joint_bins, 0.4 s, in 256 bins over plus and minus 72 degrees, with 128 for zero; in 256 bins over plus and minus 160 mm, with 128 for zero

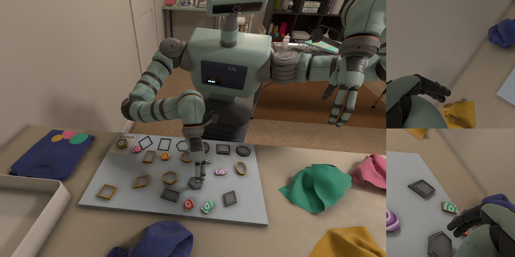R joints 76 29 -43 107 77 -115 85, 554 10 58, -1 0 -100, 91 40 -1, 61, tips 13 2 104, 17 76 106, 3 76 105. L joints 97 95 -34 118 133 -118 90, 480 292 306, 0 0 -100, -100 0 0, 81, tips 13 10 103, 18 -89 104, 3 -90 105. Torso joints 117. Base. Camera 925 90 560, -73 -20 -66, -28 96 2

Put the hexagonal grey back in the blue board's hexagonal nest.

128 127 129 119 124 137 114 193 128 128 128 128 128 128 128 128 128 128 128 128 128 128 128 128 255 128 128 128 128 128 128 128 128 128 128 128 128 128
